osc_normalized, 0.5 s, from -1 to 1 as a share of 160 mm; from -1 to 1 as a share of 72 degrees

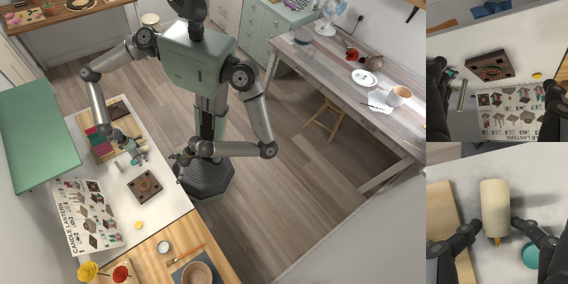R 345 -276 826, -28 22 -94, 61 79 0, 39, tips 0 -30 145, 23 100 132, 0 27 147, -23 103 129. L 403 46 969, 35 -36 -86, 76 65 4, 126, tips 0 76 145, 23 -74 147, 0 -74 147, -23 -74 147. Base. Camera 819 434 2105, -49 -21 -84, -44 90 3

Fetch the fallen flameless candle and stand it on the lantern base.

[0.000, 0.000, 0.000, 0.000, 0.000, 0.000, 0.48, 0.000, -0.002, 0.000, 0.000, -0.011, 0.011, 0.000, -0.013, -0.004, 0.000, -0.026, 0.022, 0.000, 0.000, 0.000, 0.000, 0.000, 0.000, -1.00, 0.000, 0.000, 0.000, 0.000, 0.000, 0.000, 0.000, 0.000, 0.000, 0.000, 0.000, 0.000, 0.000, 0.000, 0.000]
